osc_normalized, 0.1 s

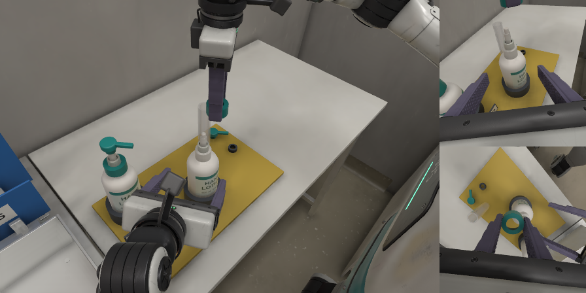R 485 4 268, -1 0 -100, -59 81 0, 41. L 444 107 164, 44 -74 -50, -86 -51 0, 100. Base. Camera 196 332 627, 44 -52 -73, -73 -68 5

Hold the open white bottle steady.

[0.009, 0.084, -0.025, -0.008, -0.007, 0.131, 0.51, 0.005, -0.007, -0.004, 0.000, 0.000, 0.000, -0.56, 0.000, 0.000, 0.000]
